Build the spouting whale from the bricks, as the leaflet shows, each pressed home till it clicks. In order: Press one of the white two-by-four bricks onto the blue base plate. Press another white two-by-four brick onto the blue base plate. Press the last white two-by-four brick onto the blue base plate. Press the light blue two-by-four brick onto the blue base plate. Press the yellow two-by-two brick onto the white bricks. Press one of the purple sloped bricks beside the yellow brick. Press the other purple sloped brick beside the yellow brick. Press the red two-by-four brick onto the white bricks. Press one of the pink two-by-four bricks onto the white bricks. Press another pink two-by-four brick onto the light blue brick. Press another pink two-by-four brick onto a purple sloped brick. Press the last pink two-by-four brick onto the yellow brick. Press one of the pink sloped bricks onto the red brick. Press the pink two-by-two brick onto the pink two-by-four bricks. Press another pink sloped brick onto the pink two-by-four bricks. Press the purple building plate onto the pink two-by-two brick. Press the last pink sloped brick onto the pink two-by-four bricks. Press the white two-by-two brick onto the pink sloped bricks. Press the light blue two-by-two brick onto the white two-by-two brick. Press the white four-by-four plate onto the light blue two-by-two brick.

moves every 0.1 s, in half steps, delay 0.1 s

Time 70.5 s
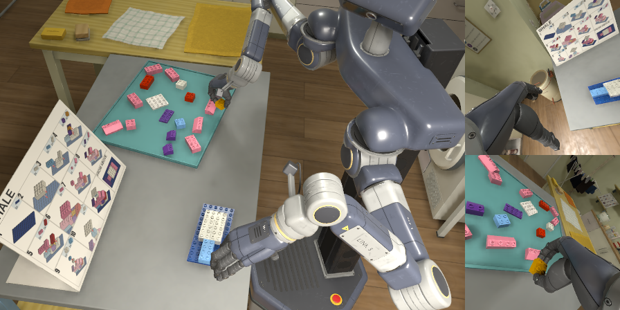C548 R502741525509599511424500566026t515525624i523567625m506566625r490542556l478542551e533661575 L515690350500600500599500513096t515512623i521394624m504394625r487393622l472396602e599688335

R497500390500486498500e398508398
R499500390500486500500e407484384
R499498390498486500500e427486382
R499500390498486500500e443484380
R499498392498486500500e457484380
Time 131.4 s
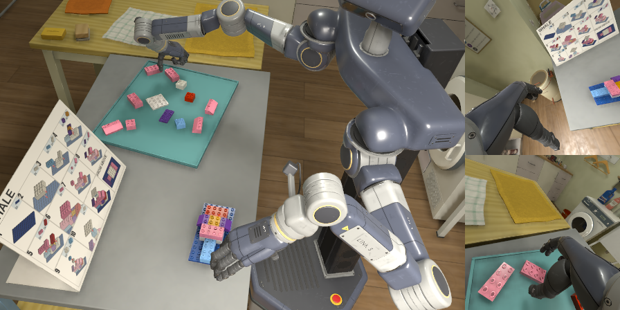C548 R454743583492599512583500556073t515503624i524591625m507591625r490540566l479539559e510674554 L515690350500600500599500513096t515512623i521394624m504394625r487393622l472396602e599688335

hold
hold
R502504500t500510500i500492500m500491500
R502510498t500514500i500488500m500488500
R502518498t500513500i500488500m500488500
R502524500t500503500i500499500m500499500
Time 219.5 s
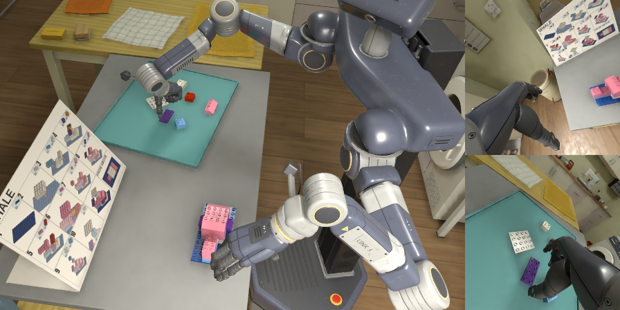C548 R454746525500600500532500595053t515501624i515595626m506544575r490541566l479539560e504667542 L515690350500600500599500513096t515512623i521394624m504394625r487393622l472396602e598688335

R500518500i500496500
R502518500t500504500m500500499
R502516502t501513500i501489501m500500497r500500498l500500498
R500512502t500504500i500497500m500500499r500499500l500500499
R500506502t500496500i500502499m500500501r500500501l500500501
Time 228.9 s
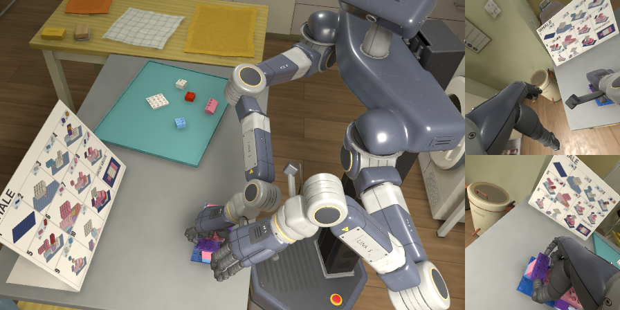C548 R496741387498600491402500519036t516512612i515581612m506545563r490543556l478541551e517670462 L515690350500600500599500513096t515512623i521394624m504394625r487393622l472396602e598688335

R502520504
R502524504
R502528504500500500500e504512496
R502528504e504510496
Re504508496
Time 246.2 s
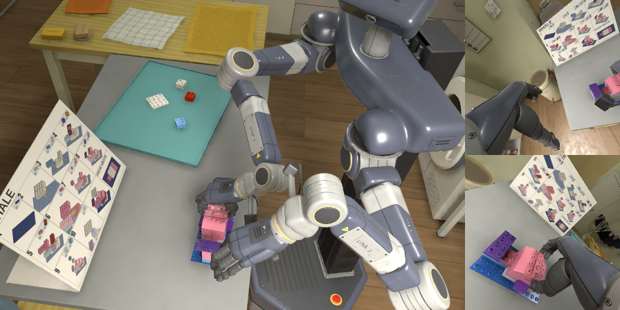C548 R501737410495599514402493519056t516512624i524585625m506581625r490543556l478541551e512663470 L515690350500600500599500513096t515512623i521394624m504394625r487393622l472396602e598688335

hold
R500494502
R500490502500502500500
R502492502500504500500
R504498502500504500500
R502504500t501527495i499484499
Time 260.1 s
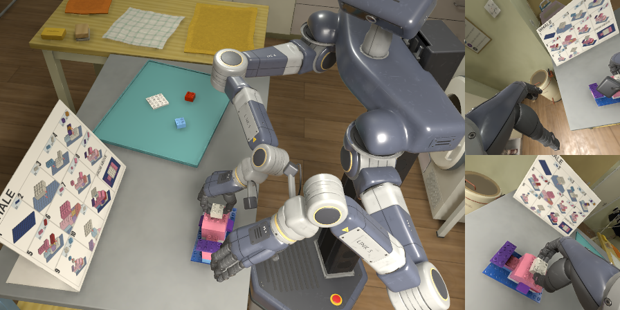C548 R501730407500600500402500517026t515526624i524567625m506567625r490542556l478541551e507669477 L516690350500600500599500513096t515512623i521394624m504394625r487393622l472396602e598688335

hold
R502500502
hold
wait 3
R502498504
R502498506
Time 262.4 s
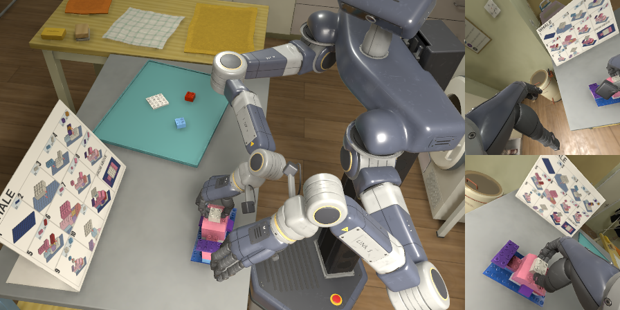C548 R500733406499600500401499516026t515526624i523567625m506567625r490543556l478541551e506671477 L515690350500600500599500513096t515512623i521394624m504394625r487393622l472396602e598688335

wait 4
R502512502
R502520502500500498500
R502526504t503524492m500490496
R502532504i499489497m500489496
R502534502
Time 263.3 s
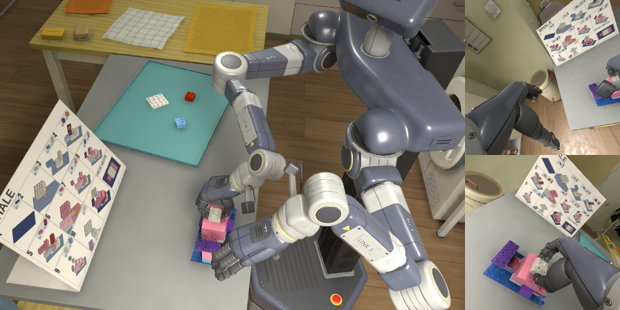C548 R500734406499600499401499516026t515526624i523566625m506566624r490543556l478541551e506672477 L516689350500600500599500513096t515512623i521394624m504394625r487393622l472396602e598688335

hold
R504524504
R504516504
R504512502
R504510502502498500500e502498496
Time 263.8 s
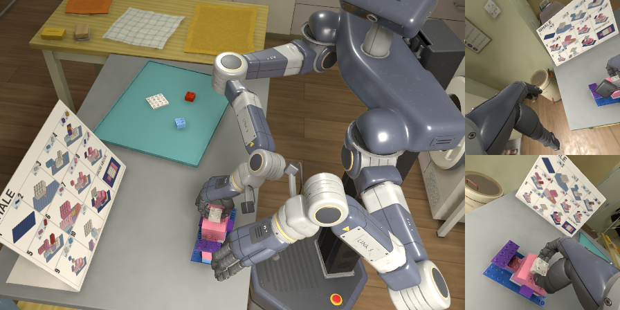C548 R499734406500600499401500516026t515525623i523566625m507566624r490543556l478541551e506672477 L516690350500600500599500513096t515512623i521394624m504394625r487393622l472396602e598688335

Re502498496
R504510504500500500500
hold
hold
R504502502
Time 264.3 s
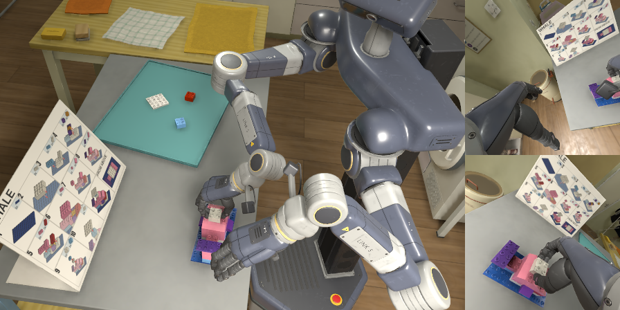C548 R500734406499600499401499516026t515526623i523567625m507566624r490543556l478541551e506671477 L516690350500600500599500513096t515512623i521394624m504394625r487393622l472396602e598688335

R504494502
hold
R502496504
R502502504
R502506504
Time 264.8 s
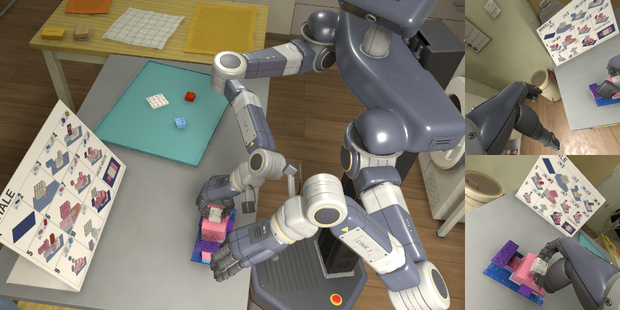C548 R500733406500600500401500515026t515526624i523567625m507567625r490543556l478541551e506671477 L515690350500600500599500513096t515512623i521394624m504394625r487393622l472396602e598688335

R502504502500502500500
R502504502
hold
hold
hold
R502512502
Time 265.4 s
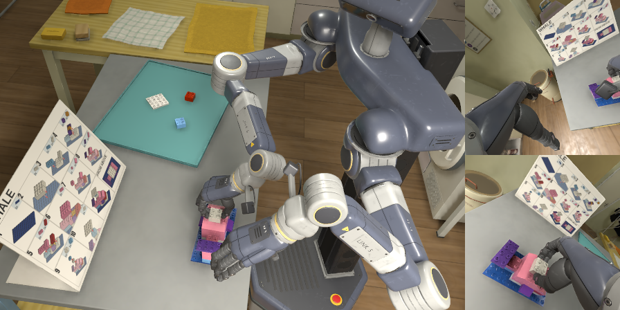C548 R500734406500600500401500516026t515526624i523567625m507567625r490543556l478541551e506672477 L516690350500600500599500513096t515512623i521394624m504394625r487393622l472396602e598688335

R502522504
R502526504500500498500
R502532504
R502534502
R502534504502498496500
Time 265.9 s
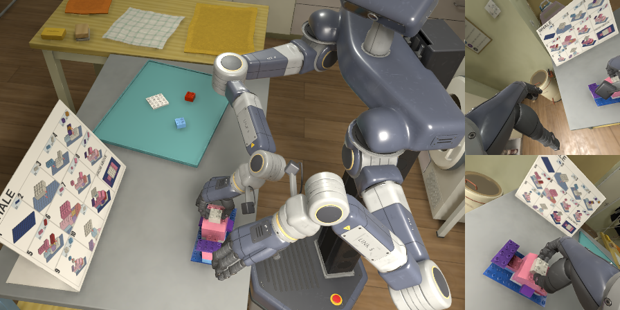C548 R500735406499600499401499517026t515526623i523567625m507566625r490543556l478541551e506673477 L516689350500600500599500513096t515512623i521394624m504394625r487393622l472396602e598688335

R502526504e500506498
R502516504e502502496
R504512504502500500500e502504496
R504508504e502502496
hold
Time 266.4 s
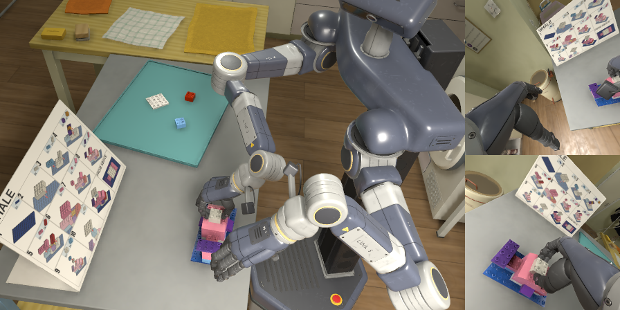C548 R500735406499600499401499516026t515526624i523567625m507566625r490543556l478541551e506672477 L515690350500600500599500513096t515512623i521394624m504394625r487393622l472396602e598688335

R502506504
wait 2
R502504502t501512497i499494499m499494498
Rt500501500i500499500m500499500
R502502504t500499500i500501500m500501500
R502496504t500498500i500503500m500503500
R504484502t500497500i500504500m500504500
R502468504t500494500i500506500m500507500r500499502l500499501
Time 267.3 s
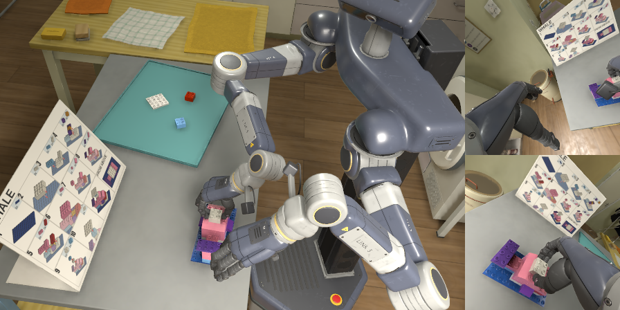C548 R500734406500600499401500516031t515523624i523569625m507569625r490543556l478541551e506671477 L515690350500600500599500513096t515512623i521394624m504394625r487393622l472396602e598688335

R498456516500504500500t500495500r500500504l500498505
R492456532500512500500r500499504
R484472560500520500500i500502500r500497504e484482538
R474494586500524500500r500497504l501500502e478486554
R470506598500526500500r500499505e478476566
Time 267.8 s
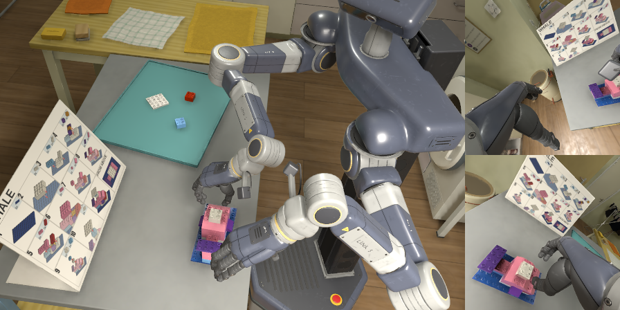C548 R498725413500600499403500525042t515518624i524575625m507575625r490541561l478539555e504667482 L516690350500600500599500513096t515512623i521394624m504394625r487393622l472396602e598688335

R470512600500528500500l501500502e482474568
R472514600502528500500r500500502l500500502e488470566
R472516600502528498500r500500501e490480570
R470514598500528500500l500500502e492492570
R470514600500526500500e494500576
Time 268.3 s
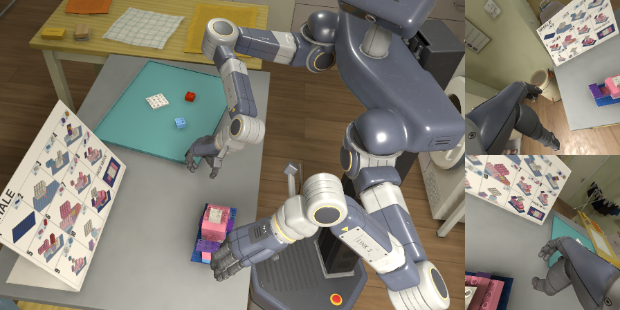C548 R489728441500600500413500549043t515518624i524576625m507575625r490540566l479539558e499660502 L515690350500600500599500513096t515512623i521394624m504394625r487393622l472396602e598688335

R470512600502526500500e498502574
R470514600502528500500e502502572
R472514600500528500500e508500574
R472514598500528500500e510504574
R470512598500528500500e514506568
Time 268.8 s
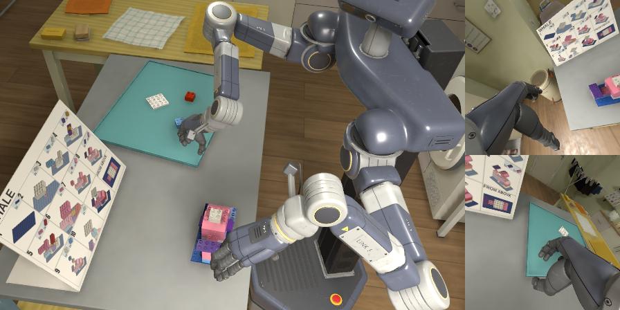C548 R481732468500600500429500570043t515518624i524576625m507575625r490540566l479539560e500660524 L515690350500600500599500513096t515512623i521394624m504394625r487393622l472396602e598688335

R470514600500528500500e518504566
R470514600500526500500e522502564
R470512600500526500500e524504560
R472514596500526500500e524502552
R476516590500526500500
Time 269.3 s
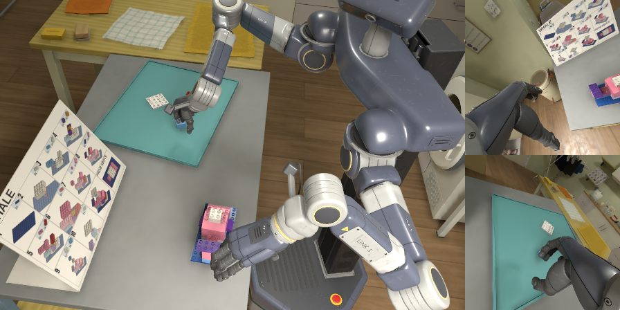C548 R472736496500600500450500586043t515518624i524576625m507575625r490540566l479539560e506661543 L515690350500600500599500513096t515512623i521394624m504394625r487393622l472396602e598688335

R478514574500522500500
R484518556502516500500
R492522534502510500500
R498522516500506500500
R500516506
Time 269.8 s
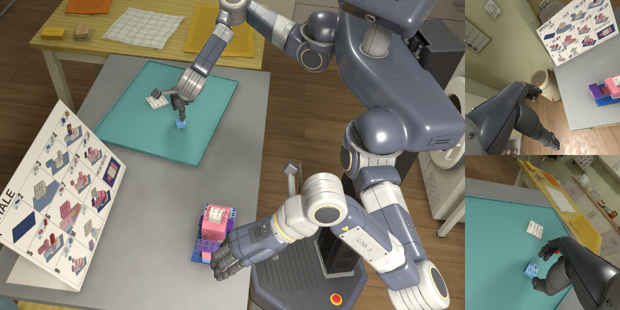C548 R467742514501600500466500594043t515518624i524576625m507575625r490540566l479539560e510664552 L515690350500600500599500513096t515512623i521394624m504394625r487393622l472396602e598688335

R500508502
hold
R502500500
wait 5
R502500500
hold
hold
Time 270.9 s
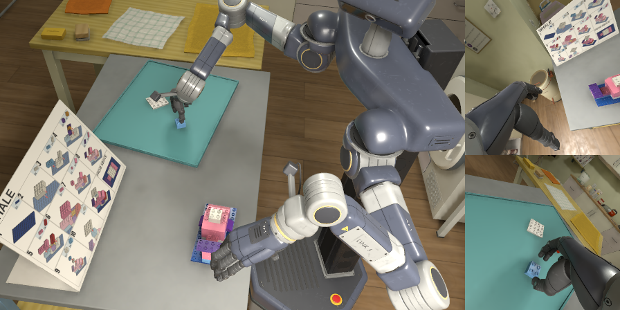C548 R467744514501600500467500594043t515518624i524576625m507575625r490540566l479539560e510665552 L515690350500600500599500513096t515512623i521394624m504394625r487393622l472396602e598688335

hold
R504514504500502502500e496504494
R504530504e494512492
R504536502
R502534502
R502524502
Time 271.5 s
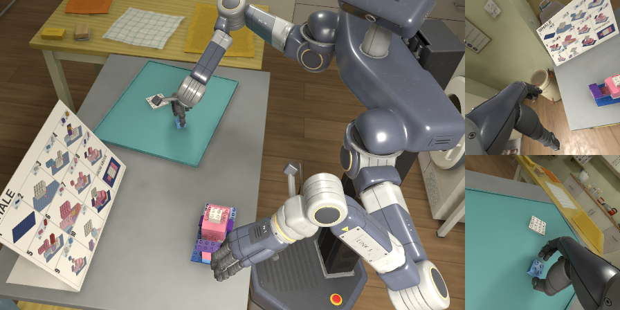C548 R467750514500600500468500595043t515518624i524576625m507575625r490540566l479539560e509668552 L515690350500600500599500513096t515512623i521394624m504394625r487393622l472396602e598688335

R502510502
hold
hold
hold
R502500502t500504500i500496500m500496500
hold
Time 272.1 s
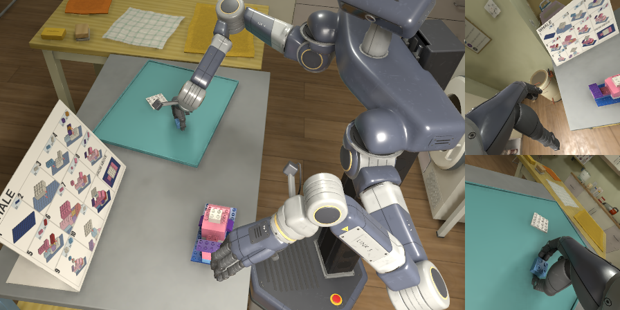C548 R467753514500600500468500595043t515518624i524576625m507575625r490540566l479539560e509670551 L515690350500600500599500513096t515512623i521394624m504394625r487393622l472396602e598688335

Ri500496500m500496500
Rt500503500i500496500m500496500
Rt500503500i500496500m500496500
Ri500496500m500496500
Rt500503500i500496500m500496500
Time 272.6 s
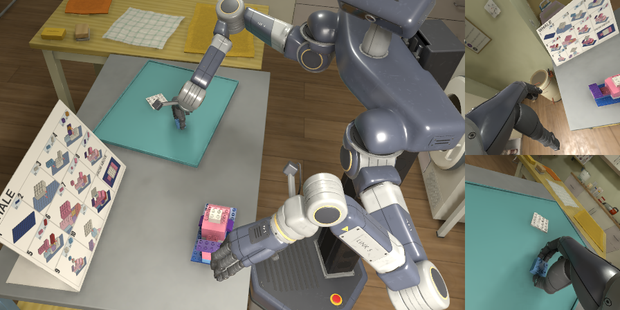C548 R467753514500600500468500595031t515523624i523569625m507568625r490540566l479539560e509670551 L515690350500600500599500513096t515512623i521394624m504394625r487393622l472396602e598688335

Rt500498500i500496500m500495500
Rt500503500i500499500m499499500
Rt501514497i499496499m499496498r500501498l500500498
Rt502525493i499492497m499492496r500500497l501500497
Rt502525493i499489497m500489496
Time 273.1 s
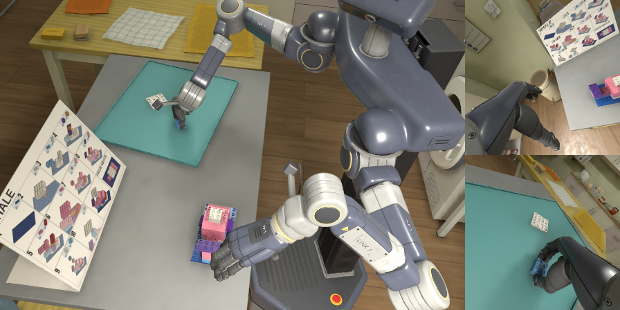C548 R467753514500600500468500595028t515523624i523567625m506566625r490540566l479539559e509670551 L515690350500600500599500513096t515512623i521394624m504394625r487393622l472396602e598688335

R502492502t502524493i499487496m500487495r500500497l501501497
R502476500r500500497
R504458494500498500500r500500497l500500498
R508446484500492500500r500500497l500500498e502462496
R514448462500484500500
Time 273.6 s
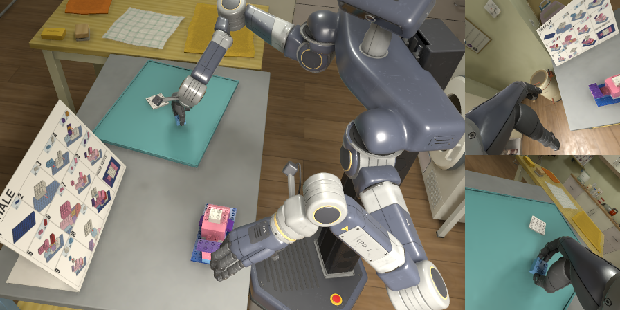C548 R467746513500600500467500594026t515525624i524566625m507566625r490540560l479540555e509668552 L515690350500600500599500513096t515512623i521394624m504394625r487393622l472396602e598688335

R522460432500478500500r500501497l500501498
R528472412500476500500
R530478406500474500500e472496440
R532482404500472500500r499501499l500501499e474492436
R534482404500472500500e476496430
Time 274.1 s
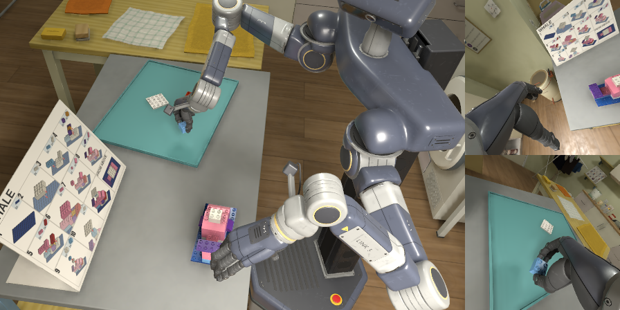C548 R474737492500600500447500585026t515525624i524566625m507566625r491541557l479541552e505662542 L515690350500600500599500513096t515512623i521394624m504394625r487393622l472396602e598688335

R532482404500474500500e478500428
R532482404500474500500r500501499l500500499e482498428
R532484404498472500500e488496424
R532484406498472500500e492498426
R532482406500474500500e496496422
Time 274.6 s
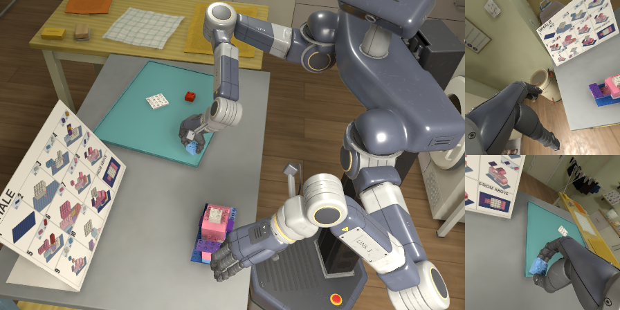C548 R482733464499600500426499567026t515525624i524566625m507566625r490542556l478542551e499661522 L515690350500600500599500513096t515512623i521394624m504394625r487393622l472396602e598688335

R532482406500474500500
R532482404498472500500
R532482404498472500500e508498426
R532482406500474500500e514494424
R532482406500474500500e518496426
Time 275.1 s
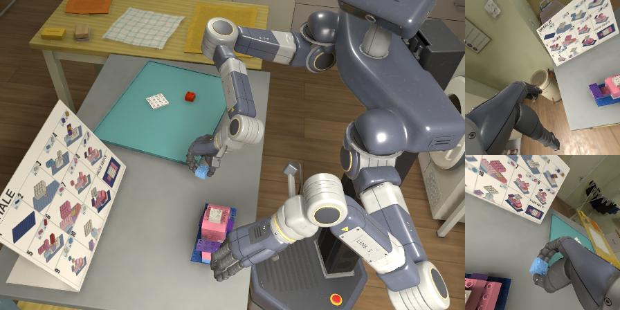C548 R491728437500600500411499546026t515525624i524566625m507566625r490542556l478542551e500661501 L515690350500600500599500513096t515512623i521394624m504394625r487393622l472396602e598688335

R530482406498472500500e520500432
R530482408498474500500e524500432
R528488418498476500500e524502440
R524494434498480500500e522504450
R516504454500486500500e516508466
